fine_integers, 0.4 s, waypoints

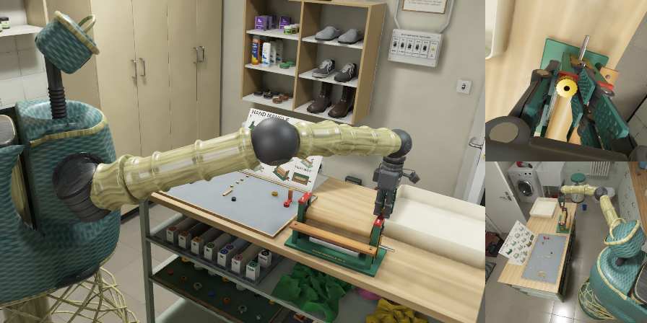R 930 -486 192, -1 0 -100, -87 -50 1, 27. Base. Camera -107 -1324 908, 46 78 -41, 87 -49 4
92974,-48598,19196,27114,-15730,-39,2658,0,0,0

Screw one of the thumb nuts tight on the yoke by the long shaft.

93208,-49812,19288,27136,-15676,-16,2662,2,0,4
